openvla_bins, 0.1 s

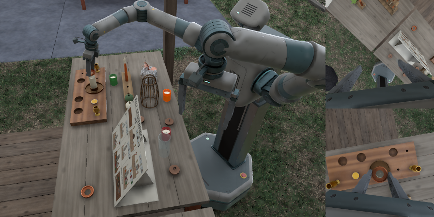R -436 -225 1516, -22 68 70, 15 -68 71, 55. L 121 25 759, -1 72 70, -89 -32 32, 128. Base. Camera 1065, 2 -72 -70

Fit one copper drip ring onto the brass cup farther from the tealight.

127 116 142 128 128 128 90 128 128 128 128 128 128 255 128 128 128
